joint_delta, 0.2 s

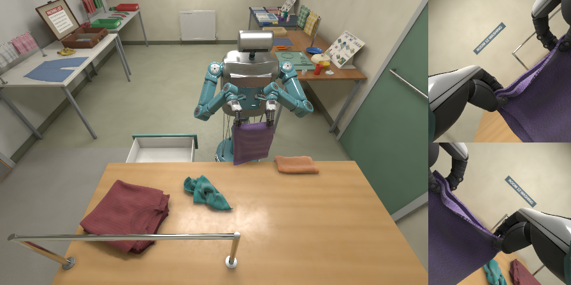R joints 50 20 -35 135 2 -95 38, 529 -113 1083, 56 6 -83, 82 9 56, 2, tips 15 38 124, 21 55 125, 4 55 125. L joints 67 21 -56 129 3 -99 58, 530 55 1084, 56 -6 -82, -82 9 -57, 3, tips 16 -38 124, 21 -55 125, 4 -55 124. Torso joints 279. Base. Camera 1354 -244 1793, -70 0 -72, 0 100 -1

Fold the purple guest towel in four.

R496492497509509457501498t502519493i499489496m500496498 L492491505509522464498497t501484493i499511496m500503499 B500500500
